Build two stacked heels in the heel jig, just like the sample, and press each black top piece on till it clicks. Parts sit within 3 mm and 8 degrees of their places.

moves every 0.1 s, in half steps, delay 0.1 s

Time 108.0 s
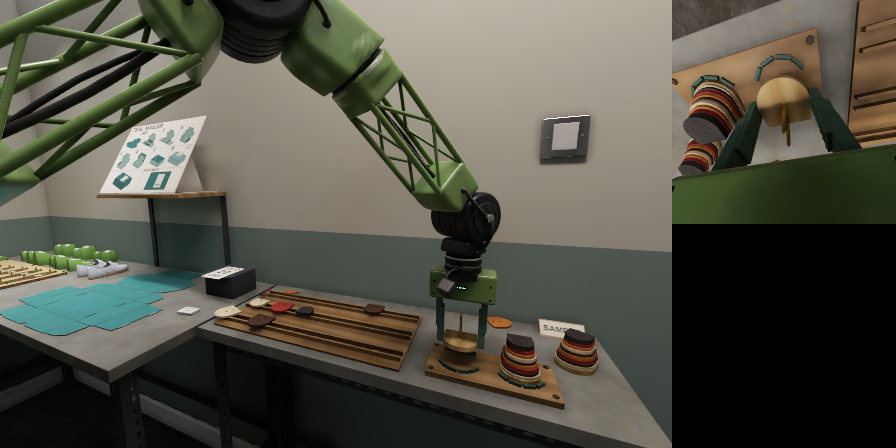C508 R561574385500600500410500544061e479437348

hold
hold
hold
hold
R512498528
R529496558
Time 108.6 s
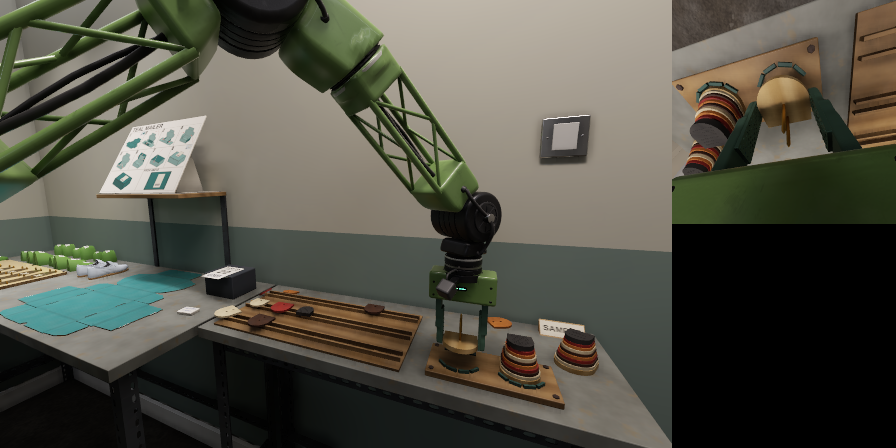C508 R561574385500600500410500544061e479438350

R541498586
R548496596
R542496588
R532498563
R516496533
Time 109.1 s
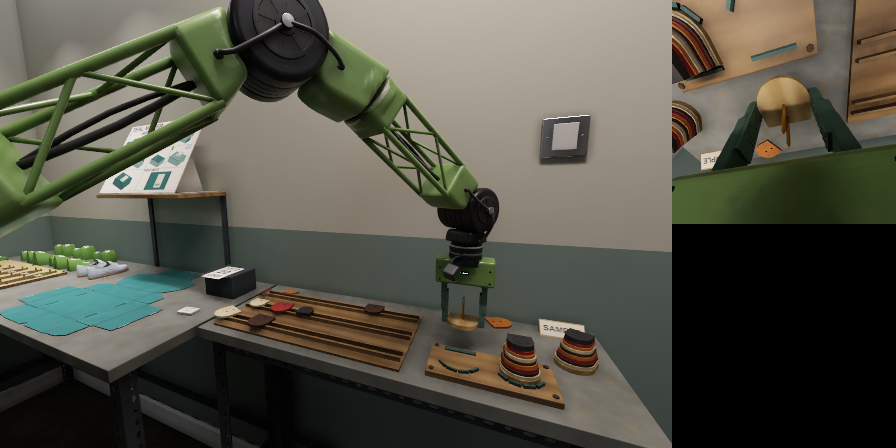C508 R571573407500600499410500544061e484452362

R505502511
hold
hold
R498516497504500499500
R498530494506502498500
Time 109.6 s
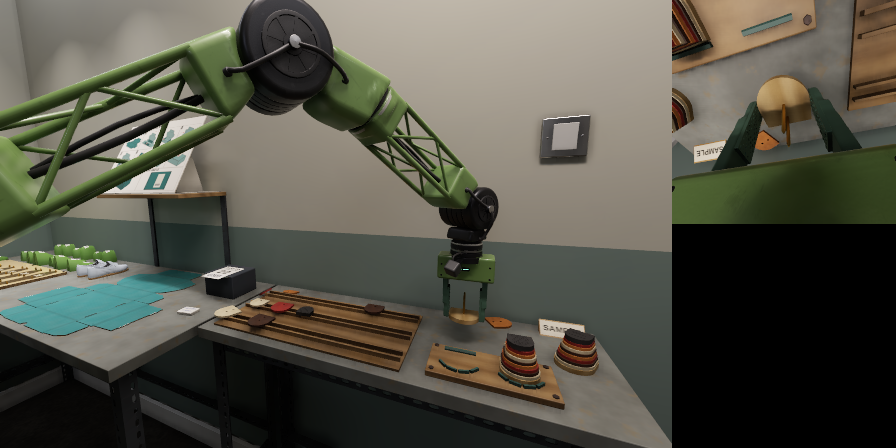C508 R573573410500600500410500544061e484453362

R499538496508502497500
R498538501508500497500
R500532503504500499500
R501528502
R500522500
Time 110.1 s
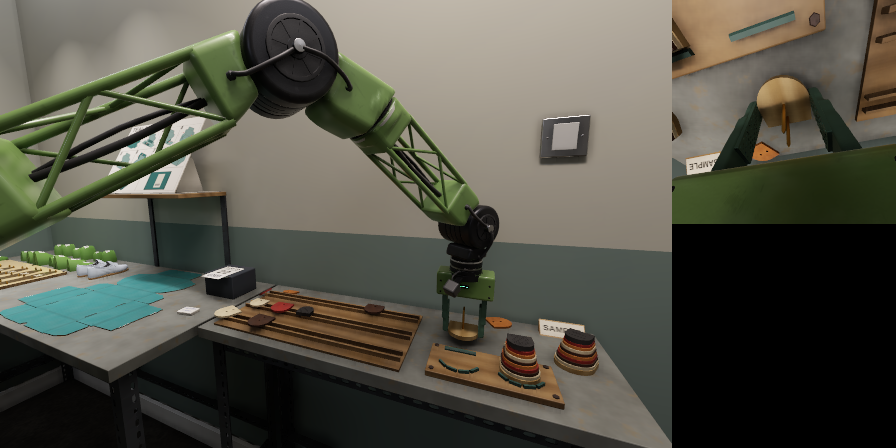C508 R573582409502600506410499544061e486456362

R500516500
hold
hold
hold
R498502501500500500510
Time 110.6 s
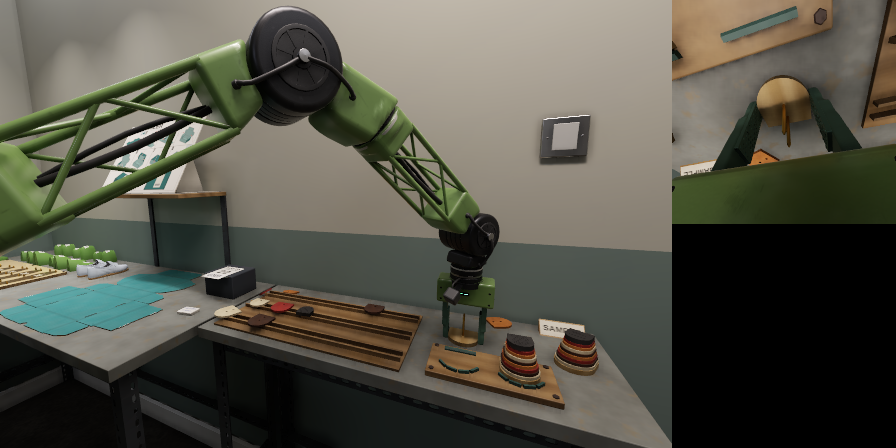C508 R573585409501600506410499544061e487457362

R498502501500500500509
hold
hold
R502486499
R503452500497500502500
